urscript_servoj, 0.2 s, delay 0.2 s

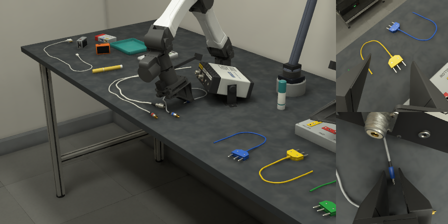R joints 20 35 88 70 76 13, 338 -144 816, -29 15 -95, -8 98 18, 25. L joints -58 -13 144 46 32 66, 292 361 916, 74 -42 -53, -65 -64 -40, 75. Camera 1372 1274 1544, -51 -76 -40, -82 57 -3
servoj([0.3537, 0.6161, 1.5319, 1.2229, 1.3295, 0.2186]) # right
rq_move(171) # right
servoj([-1.0188, -0.2341, 2.5180, 0.7968, 0.5570, 1.1474]) # left
rq_move(0) # left

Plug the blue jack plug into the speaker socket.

servoj([0.3512, 0.6279, 1.5223, 1.2316, 1.3351, 0.2181]) # right
rq_move(255) # right
